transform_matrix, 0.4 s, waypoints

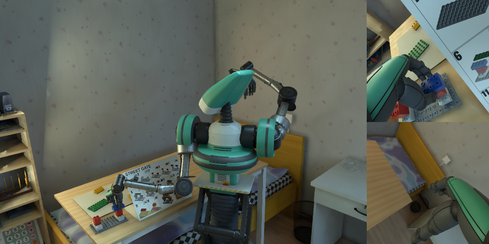R 528 -20 588, 0 0 -100, 100 0 0, 96, tips 15 -12 123, 21 106 124, 4 106 125, -13 107 122, -28 104 102. L -184 569 82, 2 -2 -100, -54 -84 1, 26, tips 16 -27 124, 24 -68 125, 6 -68 125, -10 -43 56, -22 -42 51. Base. Camera -1400 -326 971, 89 35 -27, 36 -93 -4
right matrix: 0.000 1.000 -0.004 0.528 1.000 0.000 -0.002 -0.020 -0.002 -0.004 -1.000 0.588; gripper: 0.096; thumb: 0.015 -0.012 0.123; index: 0.021 0.106 0.124; middle: 0.004 0.106 0.125; ring: -0.013 0.107 0.122; little: -0.028 0.104 0.102
left matrix: 0.843 -0.537 0.019 -0.184 -0.537 -0.844 -0.024 0.569 0.029 0.010 -1.000 0.082; gripper: 0.026; thumb: 0.016 -0.027 0.124; index: 0.024 -0.068 0.125; middle: 0.006 -0.068 0.125; ring: -0.010 -0.043 0.056; little: -0.022 -0.042 0.051
base: 0.000 0.000 0.000

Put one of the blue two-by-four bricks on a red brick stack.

right matrix: 0.001 1.000 -0.001 0.528 1.000 -0.001 0.000 -0.020 0.000 -0.001 -1.000 0.587
left matrix: 0.841 -0.541 0.015 -0.184 -0.541 -0.841 -0.031 0.568 0.029 0.018 -0.999 0.078; gripper: 0.011; thumb: 0.018 -0.054 0.114; index: 0.021 -0.053 0.121; middle: 0.005 -0.055 0.120; little: -0.021 -0.041 0.052
